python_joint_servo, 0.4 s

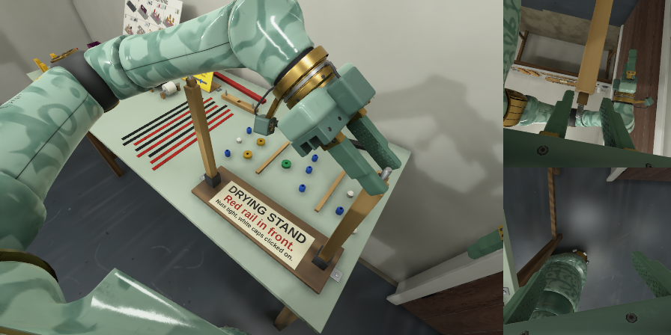R joints 109 67 -108 115 -119 97 -162, 435 -327 939, 0 1 -100, 0 -100 -1, 110. L joints 90 36 -68 119 -81 63 135, 360 -38 1127, -23 -82 -52, 96 -27 1, 34. Torso joints 297. Base. Head 24 50. Camera 153 31 1328, 58 26 -77, 41 -91 0
right.servo_j([1.909, 1.170, -1.884, 2.014, -2.076, 1.686, -2.825])
right.gripper.move(0.110)
left.servo_j([1.566, 0.620, -1.182, 2.086, -1.421, 1.107, 2.362])
left.gripper.move(0.034)
torso.move(0.297)
base.move(0.000, 0.000, 0.000)
head.move(0.425, 0.877)

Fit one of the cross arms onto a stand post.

right.servo_j([1.864, 1.073, -1.861, 1.950, -2.058, 1.655, -2.743])
right.gripper.move(0.070)
left.servo_j([1.596, 0.637, -1.156, 2.072, -1.388, 1.151, 2.343])
